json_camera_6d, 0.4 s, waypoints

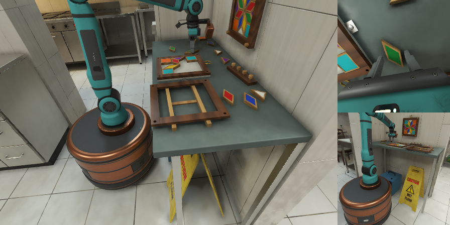R 144 -391 1017, 6 77 63, 6 -63 77, 57. Camera 1232, -6 -77 -63
{"arm": {"position": [0.144, -0.391, 1.017], "rotation": [-0.996, 0.012, 0.087, 0.060, -0.632, 0.772], "gripper": 0.057}}

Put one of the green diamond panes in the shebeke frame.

{"arm": {"position": [0.144, -0.387, 1.020], "rotation": [-0.996, 0.012, 0.088, 0.060, -0.632, 0.772], "gripper": 0.017}}
